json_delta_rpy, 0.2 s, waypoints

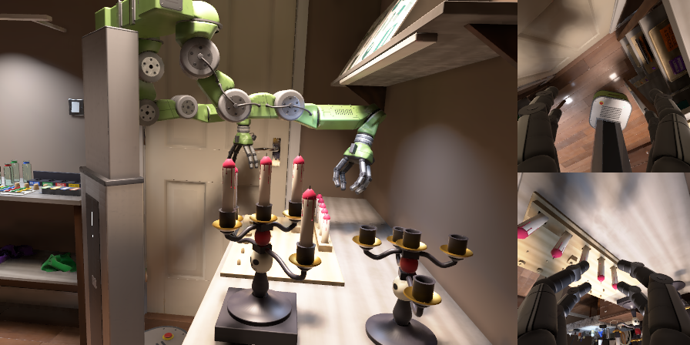R 505 -461 981, -41 -1 -91, 3 -100 0, 40, tips 19 -28 147, 18 28 147, -18 28 147, -18 -28 147. L 547 179 965, 0 0 -100, 17 -99 0, 126, tips 18 74 147, 18 -74 147, -18 -74 147, -18 74 147. Base. Camera -474 -1161 1217, 63 75 -17, 77 -64 4

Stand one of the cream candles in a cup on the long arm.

{"right": {"position": {"x": 35.1, "y": 92.3, "z": -7.4}, "rotation": {"roll": -0.7, "pitch": 8.2, "yaw": 31.7}, "grip": 0.35, "thumb": {"thumb_x": 0.0, "thumb_y": -2.5, "thumb_z": 0.0}, "index": {"index_x": 0.0, "index_y": 2.7, "index_z": 0.0}, "middle": {"middle_x": 0.0, "middle_y": 1.8, "middle_z": 0.0}, "ring": {"ring_x": 0.0, "ring_y": -3.0, "ring_z": 0.0}}, "left": {"position": {"x": -0.6, "y": 0.9, "z": 0.2}, "rotation": {"roll": -0.4, "pitch": 0.1, "yaw": 0.0}}}
